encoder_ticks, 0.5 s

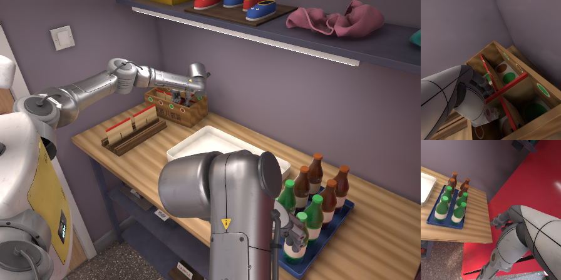R joints 55 77 -15 126 -101 100 -127, 482 -277 1215, 0 0 -100, 100 0 0, 104, tips 9 -10 133, 25 112 135, 7 113 135, -11 113 131. L joints 62 65 -81 54 69 -91 130, 610 726 936, -1 3 -100, 58 -82 -3, 18, tips 16 -33 134, 26 -67 136, 7 -68 135, -11 -43 69. Torso joints 768. Base. Camera 302 -557 1694, 26 76 -60, 94 -34 -2
2677,2930,1877,3477,898,3187,608,104,9,-10,133,25,112,135,7,113,135,-11,113,131,2751,2793,1122,2659,2833,1009,3529,18,16,-33,134,26,-67,136,7,-68,135,-11,-43,69,768,0,0,2048

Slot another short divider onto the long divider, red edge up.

2681,2930,1877,3476,901,3189,609,104,9,-10,133,25,112,135,7,113,135,-11,113,131,2773,2930,1126,2876,2852,952,3585,18,16,-33,134,26,-68,136,7,-68,135,-11,-44,71,766,0,0,2048
